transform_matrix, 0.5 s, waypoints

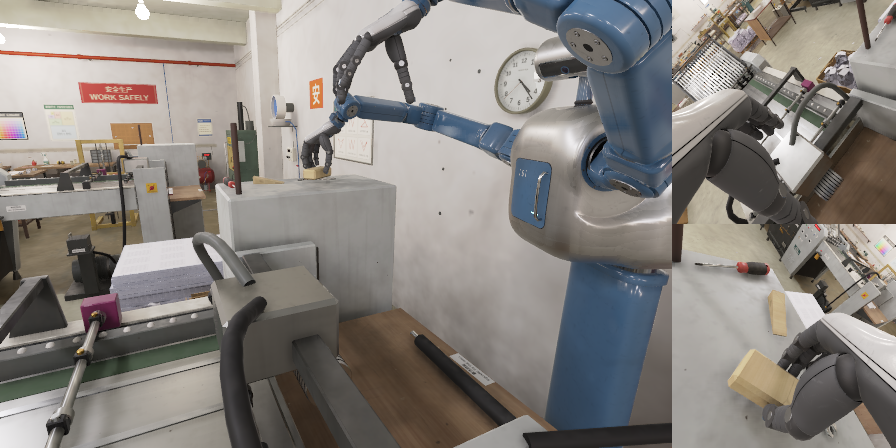R 798 -487 1547, 0 0 -100, 88 -48 0, 54, tips 22 29 176, 29 105 178, 6 104 178, -18 104 173, -39 102 155. L 653 119 1787, 0 0 -100, -100 0 0, 136, tips 21 16 175, 30 -148 177, 6 -149 178, -18 -150 173, -40 -147 146. Camera 785 1017 1725, -4 -96 -27, -100 4 -1
right matrix: 0.481 0.877 -0.002 0.798 0.877 -0.481 0.002 -0.487 0.001 -0.002 -1.000 1.547; gripper: 0.054; thumb: 0.022 0.029 0.176; index: 0.029 0.105 0.178; middle: 0.006 0.104 0.178; ring: -0.018 0.104 0.173; little: -0.039 0.102 0.155
left matrix: 0.001 -1.000 -0.003 0.653 -1.000 -0.001 0.002 0.119 -0.002 0.003 -1.000 1.787; gripper: 0.136; thumb: 0.021 0.016 0.175; index: 0.030 -0.148 0.177; middle: 0.006 -0.149 0.178; ring: -0.018 -0.150 0.173; little: -0.040 -0.147 0.146

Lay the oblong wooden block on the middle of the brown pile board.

right matrix: 0.480 0.878 -0.002 0.796 0.878 -0.480 0.003 -0.485 0.002 -0.003 -1.000 1.583; gripper: 0.040; thumb: 0.022 0.051 0.171; index: 0.029 0.093 0.176; middle: 0.006 0.098 0.176; ring: -0.017 0.101 0.173
left matrix: 0.001 -1.000 -0.001 0.652 -1.000 -0.001 0.001 0.119 -0.001 0.001 -1.000 1.787
